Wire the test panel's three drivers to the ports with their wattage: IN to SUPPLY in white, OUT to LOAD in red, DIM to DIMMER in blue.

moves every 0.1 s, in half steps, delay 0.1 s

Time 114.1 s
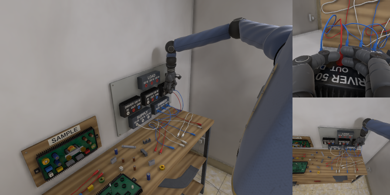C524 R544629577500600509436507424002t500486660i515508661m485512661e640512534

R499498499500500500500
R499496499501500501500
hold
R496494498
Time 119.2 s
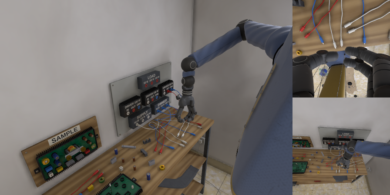C524 R555646487495599488582511556013t500482658i515518659m485517660e651515533

R505536473499470501500e494544503
R505528485499480501500e501532501
R503516492500490500500
R502506496500496500500
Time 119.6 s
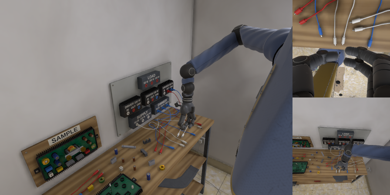C524 R556654483497599486569512571013t500482658i515518659m485517660e646521534

hold
hold
R499508499
R496520498
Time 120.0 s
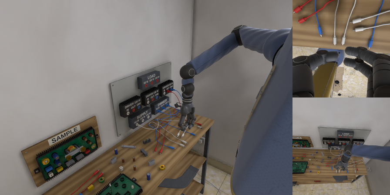C524 R556655483497599486568512572013t500482658i515518659m485517660e646522534

R494532500501504499500
R493542501503506497500
R489550502503508497500
R489556502504510496500
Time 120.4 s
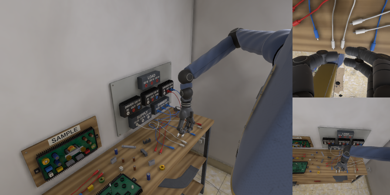C524 R554663484498599487571510570013t500482658i515518659m485517660e642526535

R491556503506508497500e466526502
R493554501504506499500e473526500
R494546500e483526499
R499536499
